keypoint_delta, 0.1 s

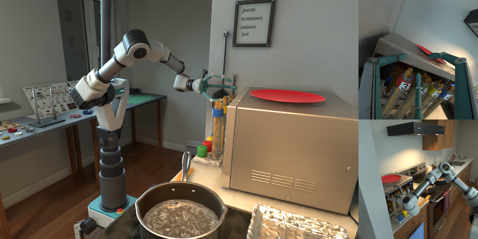R 243 163 1055, 78 -3 -62, -62 -2 -78, 71, tips 0 -42 199, 36 21 199, -35 20 199. Base. Camera 1384, 0 29 96, 100 -2 0

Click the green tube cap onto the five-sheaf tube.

R471495524502500502496500495t500498501i501501500m498501501 B500500500
